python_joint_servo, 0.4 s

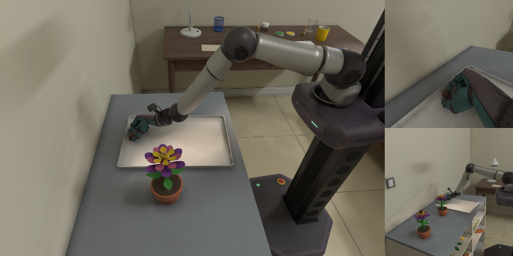R joints 10 78 -8 70 10 -24 64, 766 -174 810, 67 30 -68, 41 -91 0, 11, tips 15 27 125, 15 64 125, 7 43 69, -10 41 61, -21 40 55. Torso joints 745. Base. Camera 672 592 1533, -15 -72 -68, -98 19 2
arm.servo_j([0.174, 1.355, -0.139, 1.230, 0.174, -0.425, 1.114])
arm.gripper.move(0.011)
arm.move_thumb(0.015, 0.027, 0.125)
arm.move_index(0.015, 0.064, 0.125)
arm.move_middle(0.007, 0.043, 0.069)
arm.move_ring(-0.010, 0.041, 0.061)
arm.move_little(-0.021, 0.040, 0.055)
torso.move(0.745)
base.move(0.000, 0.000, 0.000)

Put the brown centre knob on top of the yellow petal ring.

arm.servo_j([0.149, 1.272, -0.144, 1.315, 0.189, -0.424, 1.106])
arm.gripper.move(0.000)
arm.move_thumb(0.015, 0.033, 0.123)
arm.move_index(0.016, 0.060, 0.124)
arm.move_middle(0.006, 0.043, 0.068)
